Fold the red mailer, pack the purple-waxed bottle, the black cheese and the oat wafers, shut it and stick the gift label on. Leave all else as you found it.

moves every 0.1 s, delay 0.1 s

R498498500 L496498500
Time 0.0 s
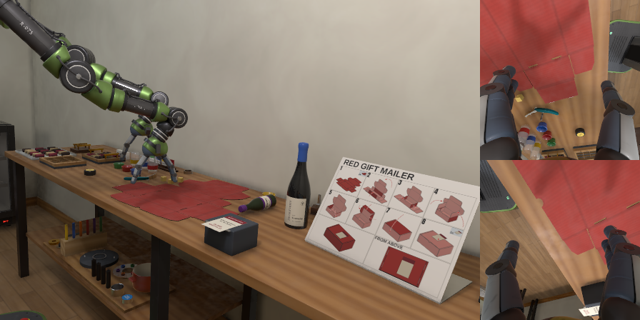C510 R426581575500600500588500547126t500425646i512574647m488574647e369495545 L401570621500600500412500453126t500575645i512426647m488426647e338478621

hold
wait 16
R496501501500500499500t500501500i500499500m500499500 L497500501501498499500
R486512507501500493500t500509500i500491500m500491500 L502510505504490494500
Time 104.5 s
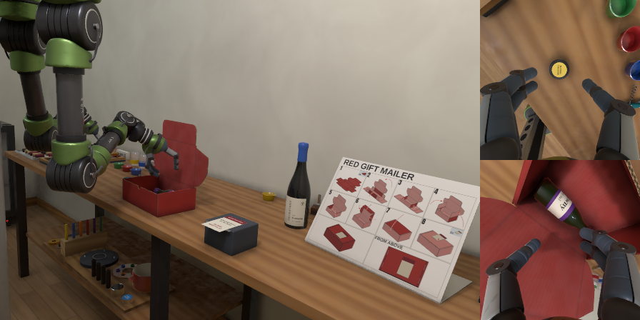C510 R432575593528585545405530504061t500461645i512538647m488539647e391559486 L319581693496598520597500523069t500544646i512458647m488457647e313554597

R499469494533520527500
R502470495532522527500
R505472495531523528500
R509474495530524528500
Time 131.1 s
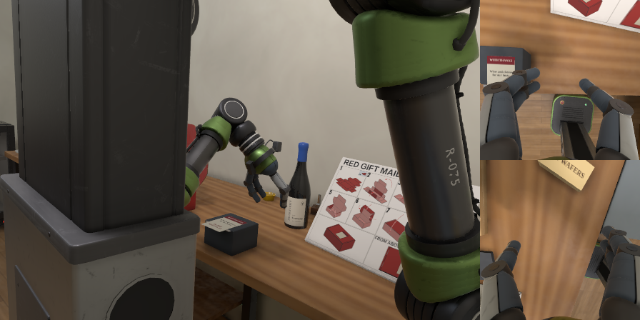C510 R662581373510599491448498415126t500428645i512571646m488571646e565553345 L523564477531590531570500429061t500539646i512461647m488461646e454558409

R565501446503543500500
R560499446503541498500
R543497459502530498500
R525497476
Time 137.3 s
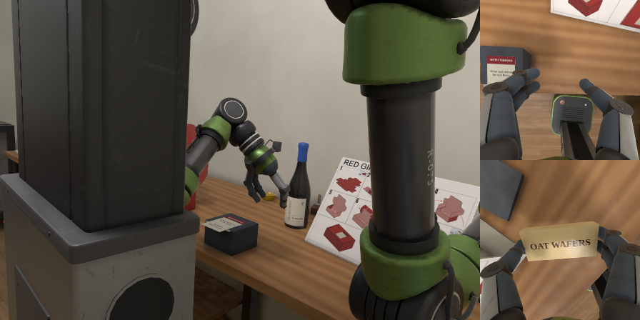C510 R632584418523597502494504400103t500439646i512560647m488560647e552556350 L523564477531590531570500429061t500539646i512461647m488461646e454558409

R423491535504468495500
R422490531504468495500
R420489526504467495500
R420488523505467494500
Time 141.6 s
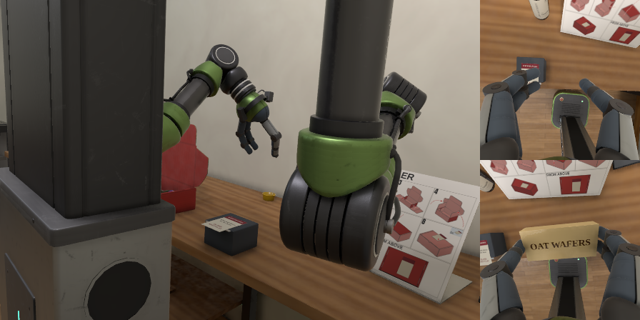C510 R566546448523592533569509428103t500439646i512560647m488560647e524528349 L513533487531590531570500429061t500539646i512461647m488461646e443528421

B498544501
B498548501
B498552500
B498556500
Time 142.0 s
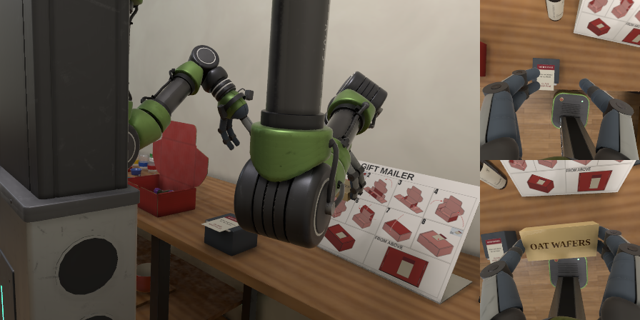C510 R554546459523592533569509429103t500439646i512560647m488560647e513528359 L501533498531590531570500429061t500539646i512461647m488461646e432528430

B498560501
B497563501
B497565501
B497567501
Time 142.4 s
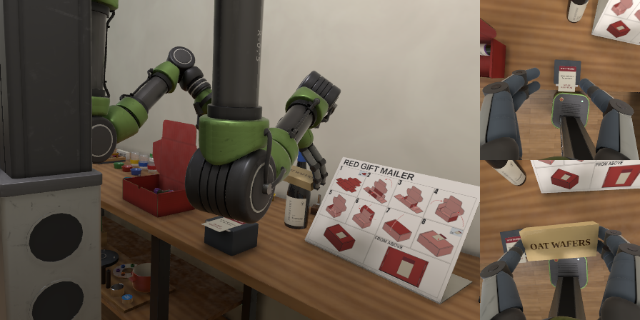C510 R537546477522592533570509429103t500439646i512560647m488560647e496528376 L484533515531590531570500429061t500539646i512461647m488461646e415528448

B497569501
B497571501
B497572501
B497573501
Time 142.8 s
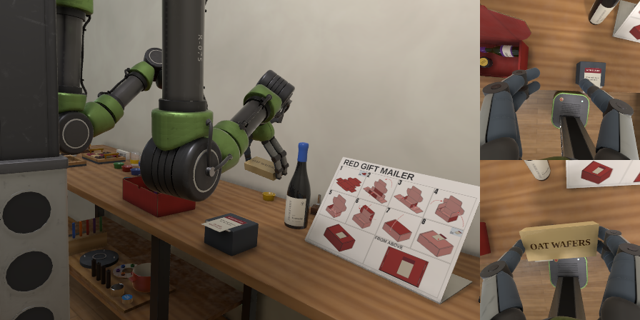C510 R516546497522592533570509429103t500439646i512560647m488560647e475528396 L462533536531590531571500429061t500539646i512461647m488461646e394528468

B497573501
B497573501
B497573501
B497573501
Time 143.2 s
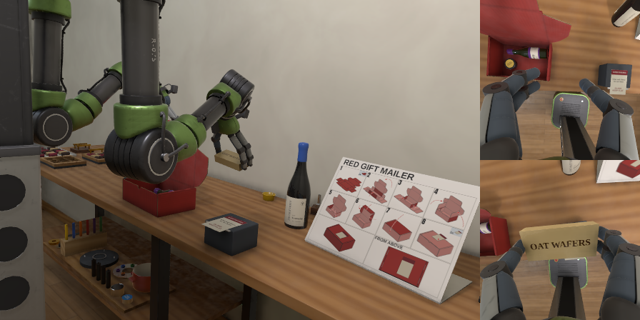C510 R490546522522592533570509429103t500439646i512560647m488560647e448528423 L437533560531590531571500429061t500539646i512461647m488461646e366528494

B497571501
B497569501
B497567501
B498565501
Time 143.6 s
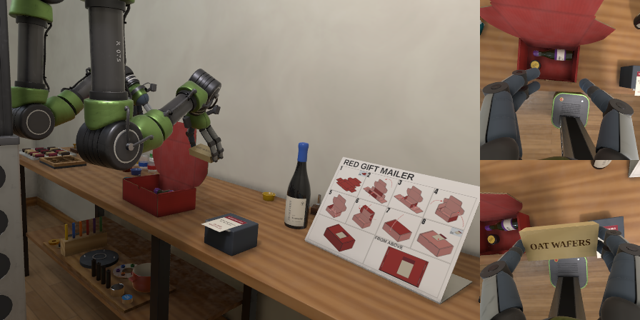C510 R471546540522592533570509429103t500439646i512560647m488560647e432528439 L418533578531590531571500430061t500539646i512461647m488461646e350528510

B498562500
B498559500
B497556501
B498553501
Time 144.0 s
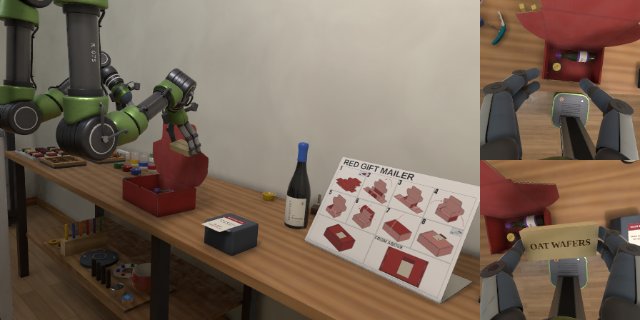C510 R452546559522592533570509429103t500439646i512560647m488560647e413528457 L399533597531590531571500430061t500539646i512461647m488461646e331528528

B498549501
B498544500
B498539500
B499535500
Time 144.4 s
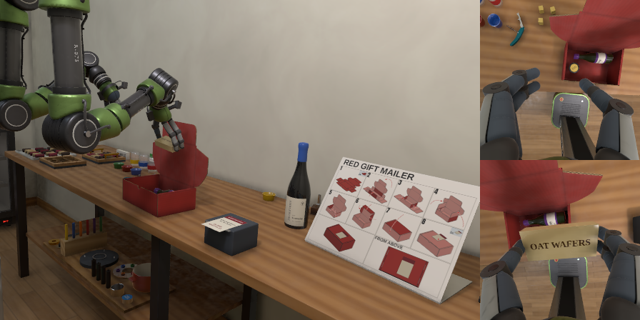C510 R435546575522592533570508429103t500439646i512560647m488560647e395528474 L382533613531590531571500430061t500539646i512461647m488461646e313528545

B499531501
B499525501
B499520500
L500499498 B499515500
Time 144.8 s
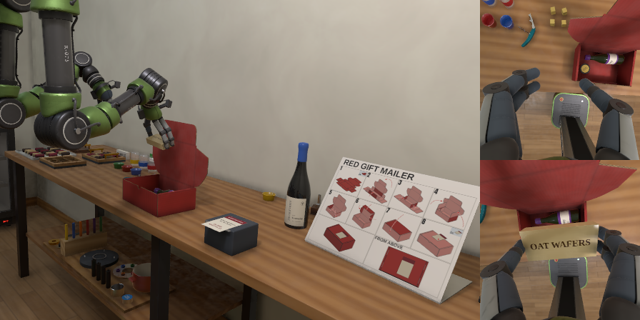C510 R426546583522592533570508430103t500439646i512560647m488560647e387528482 L373533621531590531571500430061t500539646i512461647m488461646e305528552

B499510500
hold
hold
hold
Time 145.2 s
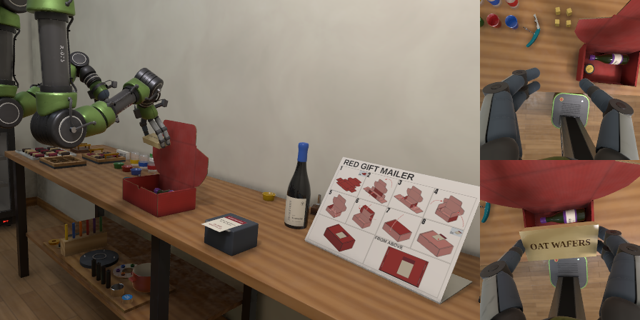C510 R424546585522592533570508430103t500439646i512560647m488560647e385528484 L370533623531590531571500430061t500539646i512461647m488461646e303528554

hold
hold
hold
R499519499496500502500
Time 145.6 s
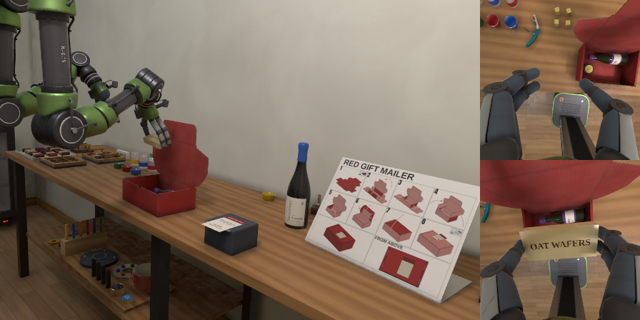C510 R425546585522592534570509430103t500439646i512560647m488560647e385528484 L371533623531590532571500430061t500539646i512461647m488461646e303528554

R500539498492500504500
R502556497489500506500
R502563497488500507500
R502564497488500507500
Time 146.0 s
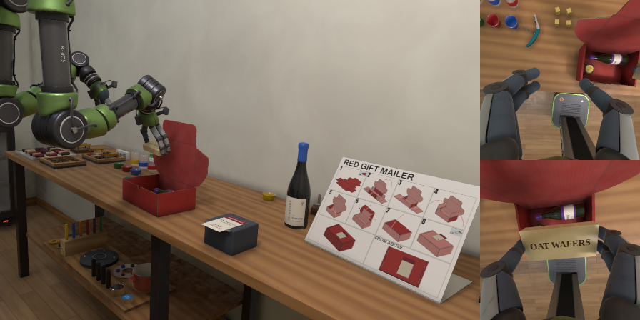C510 R424558585518595526570506429103t500439646i512560647m488560647e386528485 L371533623531590532571500430061t500539646i512461647m488461646e303528554

R501565497488500507500
R500564497489500507500
R500563497490500506500
R500560498492500504500
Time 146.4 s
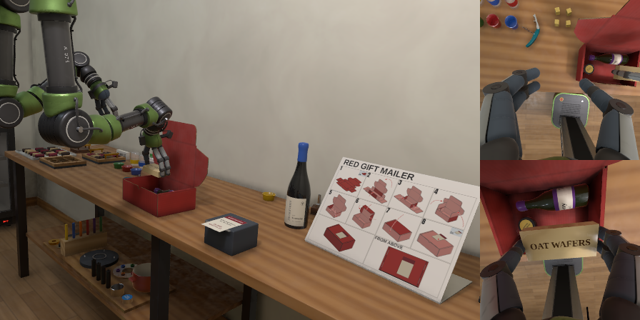C510 R425576584512598515570502429103t500439646i512560647m488560647e388528488 L371533623531590532571500430061t500539646i512461647m488461646e303528554

R500557498495500503500
R500554499
R499551498
R499541499
